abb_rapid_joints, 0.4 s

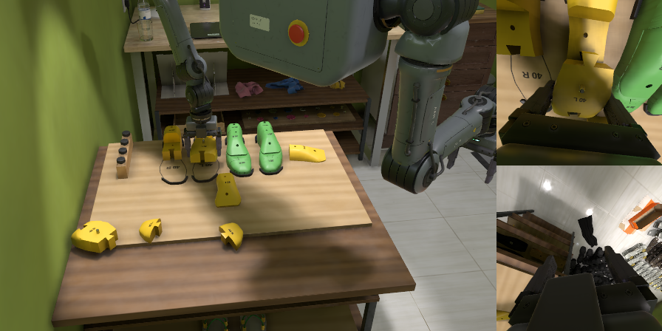R joints -1 0 4 101 1 -100 -5, 425 -277 162, 0 0 -100, 0 -100 0, 94. L joints 41 83 -124 111 -7 -26 -38, 92 444 73, 1 0 -100, 70 -71 1, 88. Torso joints 638. Base. Camera -768 -568 892, 61 57 -55, 68 -73 -1
T_ROB_R: MoveAbsJ [-1.1,0.1,4.2,100.8,1.1,-99.6,-5.2], vmax, fine, tool0;
T_ROB_R: g_MoveTo 94.0;
T_ROB_L: MoveAbsJ [40.6,82.7,-124.3,110.8,-6.7,-26.1,-38.5], vmax, fine, tool0;
T_ROB_L: g_MoveTo 88.4;
Set_torso [638.0];
Set_base [0.0,0.0,0.0];

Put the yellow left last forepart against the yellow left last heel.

T_ROB_L: MoveAbsJ [40.1,81.9,-124.5,110.0,-6.0,-26.0,-38.3], vmax, fine, tool0;
T_ROB_L: g_MoveTo 78.5;
Set_base [0.0,-0.1,0.0];
